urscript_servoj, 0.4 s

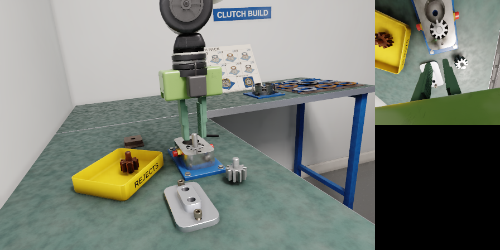R joints -7 42 89 0 48 75, 928 99 87, 1 0 -100, -93 -37 -1, 24. Torso joints 595. Base. Camera 886 571 260, 11 -95 -29, -99 -9 -8
servoj([-0.1135, 0.7313, 1.5605, -0.0020, 0.8410, 1.3086])
rq_move(196)
set_torso([0.595])
set_base([0.000, 0.000, 0.0000])

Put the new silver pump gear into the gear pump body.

servoj([-0.1371, 0.6597, 1.7510, -0.0005, 0.7299, 1.3317])
set_base([0.000, 0.000, -0.0001])
